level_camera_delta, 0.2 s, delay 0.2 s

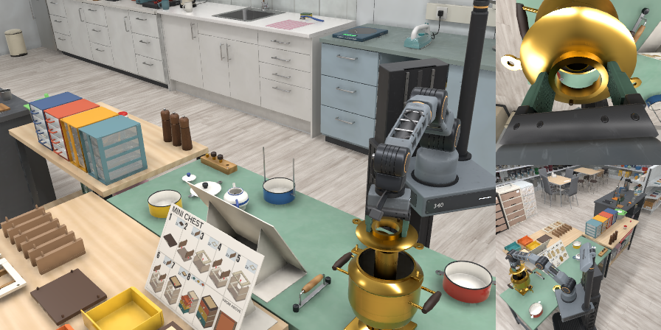R 309 732 1064, 0 100 0, -94 0 35, 75. Base. Camera 1816, -3 45 89, 100 6 0

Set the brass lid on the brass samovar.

R515523471499500501490 B500500500
